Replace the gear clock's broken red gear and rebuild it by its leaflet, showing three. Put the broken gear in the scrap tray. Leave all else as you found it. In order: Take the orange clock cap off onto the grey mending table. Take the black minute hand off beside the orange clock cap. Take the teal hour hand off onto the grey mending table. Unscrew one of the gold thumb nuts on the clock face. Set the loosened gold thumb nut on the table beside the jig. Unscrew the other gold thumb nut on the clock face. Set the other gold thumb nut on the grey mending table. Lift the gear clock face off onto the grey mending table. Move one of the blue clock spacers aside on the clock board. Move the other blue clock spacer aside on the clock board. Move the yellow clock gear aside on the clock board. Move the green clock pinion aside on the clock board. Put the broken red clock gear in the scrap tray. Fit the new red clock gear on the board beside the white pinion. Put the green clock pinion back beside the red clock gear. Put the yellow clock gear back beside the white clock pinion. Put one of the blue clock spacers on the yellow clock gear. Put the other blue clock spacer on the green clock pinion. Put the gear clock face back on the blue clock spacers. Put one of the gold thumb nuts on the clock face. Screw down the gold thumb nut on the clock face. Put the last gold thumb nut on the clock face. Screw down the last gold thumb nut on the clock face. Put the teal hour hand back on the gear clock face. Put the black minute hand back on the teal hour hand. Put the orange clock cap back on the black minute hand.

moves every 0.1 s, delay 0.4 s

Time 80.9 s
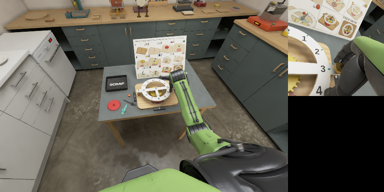C553 R547646383500600500534500594062t515510625i521583626m503591626r487584621e559622291

R519500504500507500500i500502500m500502500r500497500
R528500495500511500500m500502500r500501500
R529500490501512500500
R521500486500509500500
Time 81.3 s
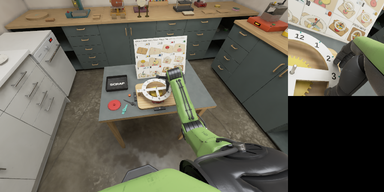C553 R543646387500600500528500596056t515510625i521582626m504581625r488584621e555622295

R506499484
R493499488500498500500
R486500497500494500500
R482500504500492500500i500493500
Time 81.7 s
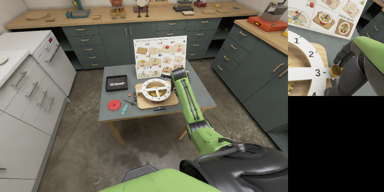C553 R553647384500600500542500591058t515510625i521583626m504583625r488583621e560621294

R478500506500492500500i501489500
R476500505500492500500i501488500
R475500504500491500500i500492500m502492500
R481500506500493500500i501500500m501490499
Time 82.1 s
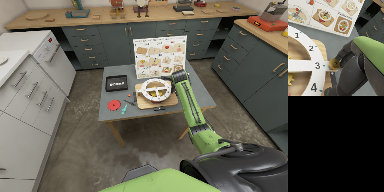C553 R551646381500600500539500592062t515510625i520591625m504584625r488584621e562622290

R491500512i500503500r502492500
R506500511500502500500i500504500m499500500r501492500
R520500504500508500500m500502500r500497500
R528500495500511500500r499500500
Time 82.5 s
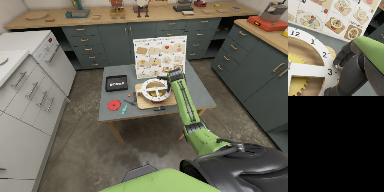C553 R543646384500600500528500596056t515510625i521579625m504584625r486590621e557623292

R529499490500512500500m500501500r500502500
R522499490500509500500
R511500495500505500500r500501500
hold
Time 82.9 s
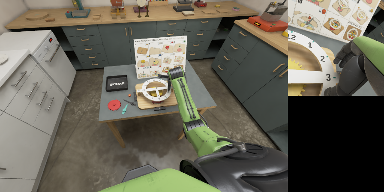C553 R548647386500600500534500594057t515510625i521583625m504582625r488582621e557621295

hold
hold
R497499492500499500500
R492499486500498500500
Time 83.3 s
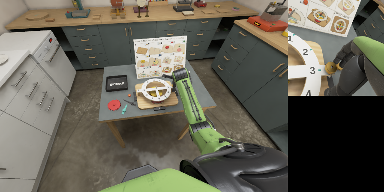C553 R555647384500600500544500590058t515510625i521583625m504583625r488584621e562621293

R487500491500496500500
R483501501500493500500
R479500506500492500500i501491500
R477500505500492500500i501488501
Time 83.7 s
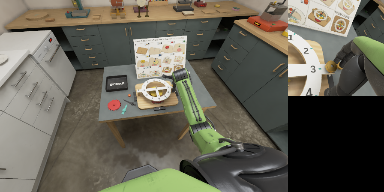C553 R554646382500600500543500590058t515510625i521584625m504583625r487584621e563621292

R476500504500492500500i500490500m502494500
R478500504500492500500i500498500m503490500
R486500509i500502500m501491499r502494500
R497500513499499500500m500498500r502491500
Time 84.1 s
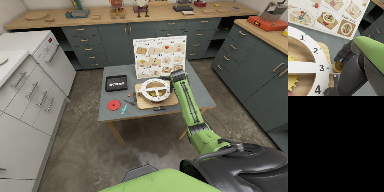C553 R548646382500600500535500594063t515510625i521586625m502590626r487584621e560622291

R513500508500505500500i500502500m499501500r501494500
R524500499500509500500r500499500
R530500491500512500500r500501500
R526499488500511500500m500501500
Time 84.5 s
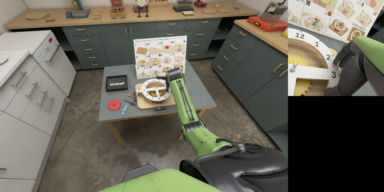C553 R543646386500600500527500596056t515510625i521581625m505581625r487585621e555622294

R513500485500507500500
R499500485500501500500
R489500493500496500500
R484500501500493500500
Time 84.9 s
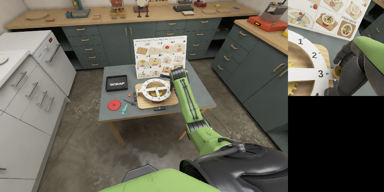C553 R552647385500600500540500592057t515510625i521583625m504582625r488583621e559621294

R480500505500492500500i500491501
R478500505500492500500i500489501
R476500504500491500500i500490500m502494500
R477500504500492500500i500497500m502490499
